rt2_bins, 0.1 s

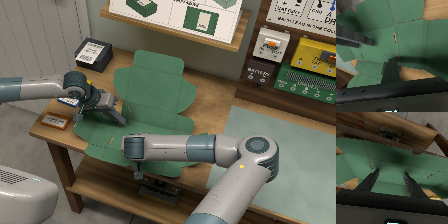R 600 -35 779, 58 9 -81, -15 99 0, 85. L 656 90 792, 29 -44 -85, -1 89 -47, 0. Base. Camera -79 -297 1869, 61 18 -78, 34 -94 5

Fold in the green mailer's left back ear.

0 128 128 128 128 128 128 86 128 129 128 128 128 128 255 128 128 128
